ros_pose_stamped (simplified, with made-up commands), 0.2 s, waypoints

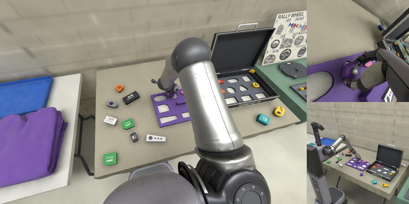R 538 -247 53, 0 0 -100, 47 -88 0, 39, tips 13 13 105, 20 64 105, 5 64 105, -8 34 49. Base. Head -14 57. Camera 119 -18 663, 52 -13 -84, -25 -97 0
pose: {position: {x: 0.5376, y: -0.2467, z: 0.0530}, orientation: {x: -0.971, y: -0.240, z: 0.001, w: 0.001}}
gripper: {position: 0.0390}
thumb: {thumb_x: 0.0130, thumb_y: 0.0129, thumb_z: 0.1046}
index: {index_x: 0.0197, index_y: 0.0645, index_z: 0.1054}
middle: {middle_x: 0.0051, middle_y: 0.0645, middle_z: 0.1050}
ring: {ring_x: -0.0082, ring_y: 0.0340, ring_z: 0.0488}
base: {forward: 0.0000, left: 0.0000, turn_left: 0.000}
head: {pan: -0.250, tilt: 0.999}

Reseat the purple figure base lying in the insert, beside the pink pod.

pose: {position: {x: 0.5375, y: -0.2468, z: 0.0592}, orientation: {x: -0.971, y: -0.240, z: 0.002, w: 0.001}}
gripper: {position: 0.0239}
thumb: {thumb_x: 0.0140, thumb_y: 0.0310, thumb_z: 0.1015}
index: {index_x: 0.0190, index_y: 0.0553, index_z: 0.1041}
middle: {middle_x: 0.0052, middle_y: 0.0553, middle_z: 0.1028}
ring: {ring_x: -0.0082, ring_y: 0.0351, ring_z: 0.0470}
base: {forward: 0.0000, left: -0.0001, turn_left: 0.000}
